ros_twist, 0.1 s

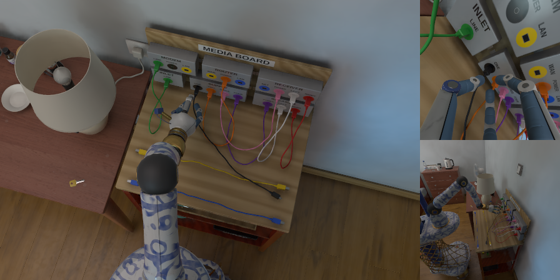R 694 36 872, 90 -12 -41, 9 -88 46, 23, tips 0 -19 146, 17 10 147, -17 10 147. Base. Camera 92 -105 2248, 33 4 -94, 12 -99 0

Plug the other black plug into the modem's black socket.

twist: {linear: {x: -0.088, y: 0.015, z: 0.050}, angular: {x: 0.05, y: -0.08, z: -0.39}}
gripper: {position: 0.023}
thumb: {thumb_x: 0.000, thumb_y: 0.000, thumb_z: 0.000}
index: {index_x: 0.000, index_y: 0.000, index_z: 0.000}
middle: {middle_x: 0.000, middle_y: 0.000, middle_z: 0.000}
cmd_vel: {linear: {x: 0.000, y: 0.000}, angular: {z: 0.00}}
